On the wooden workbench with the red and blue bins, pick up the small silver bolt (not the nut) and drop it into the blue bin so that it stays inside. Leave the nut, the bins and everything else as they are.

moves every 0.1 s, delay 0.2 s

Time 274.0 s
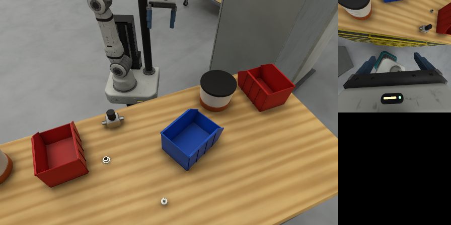C552 R489642483493590457418470450110e414634527

hold
R500497500
R500491500e500491500
R500483500e499482500
R500477500e500477500
R500472500e503478499
R500475500e502479499
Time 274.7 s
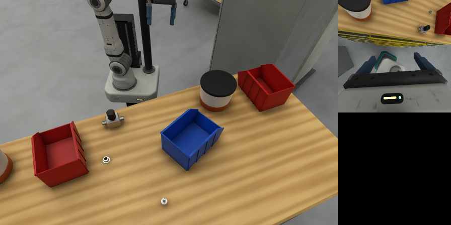C552 R489637483493590457418470450110e414630527

R500478500e501479500
R499479500e500479500
R500479500e500479500
R500480500e499479500
R500484500e497479501
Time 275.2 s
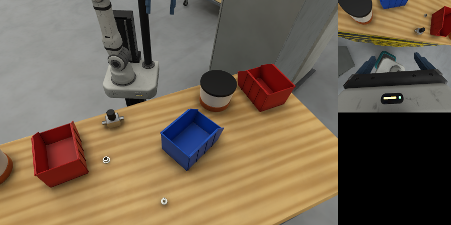C552 R489625483493590457418470450110e415619527

R500491500e496484501
hold
hold
hold
hold
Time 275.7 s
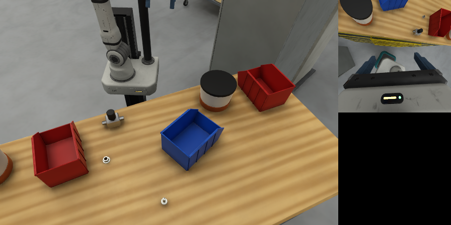C552 R489619483493590457418470450110e414610527

R500501494
R500504485499501499500
R500509472499502498500
R500514461499502497500
R501518453498502497500
R501519449498503497491
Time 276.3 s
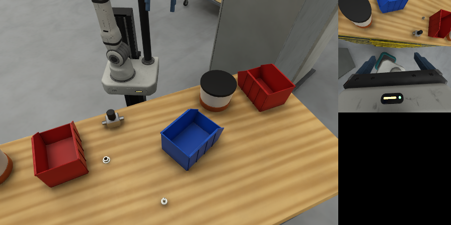C552 R489621479494590457418471451110e414610528

R501519447498503497500
R501520446497503496486
R501520447497503496500
R501520447497502496493
R501521447497502497500
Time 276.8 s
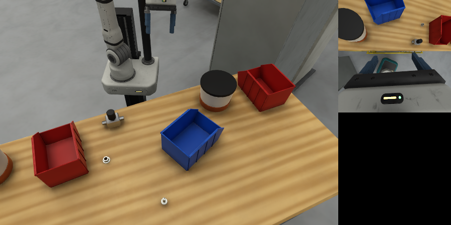C552 R490631451497589455414475456093e420610527

R500521447498502497493
R500521447498502496500
R500521446497502496493
R500521447497503496500
R500521447497503497493
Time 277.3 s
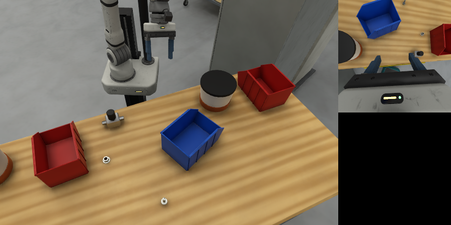C552 R490642424501588452410479461079e429610519

R500522447497502496500
R500522448497502496493
R500522448497502496500
R500522448497503496493
R500523447496503496500
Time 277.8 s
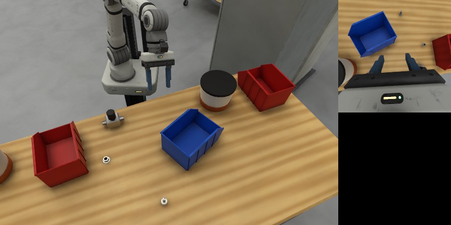C552 R490653396504585448408483466058e437613504

R500523448496503496495
R500523449496503496500
R500524449497503496500
R500525449497502496500
R500526450496502496500
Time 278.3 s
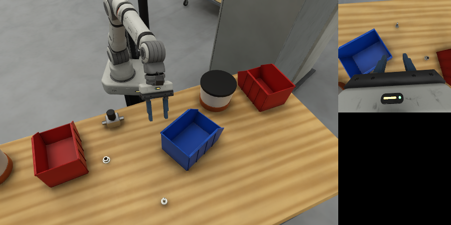C552 R490665369507582443405488471046e444621484

R501526451496503496500
R502527452496503496500
R503529452496502496500
R503531453495502496500
R504532456495502496500
